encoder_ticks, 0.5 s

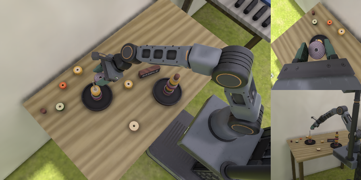R joints -14 31 92 60 33 95, 621 230 234, 42 59 -69, 81 -59 -1, 50. Torso joints 505. Base. Camera 332 453 1000, 17 -33 -93, -78 -62 8
1890,2406,3091,2728,2423,3133,50,505,0,0,2048

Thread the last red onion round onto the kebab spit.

1863,2469,3014,2707,2409,3175,46,505,0,0,2048
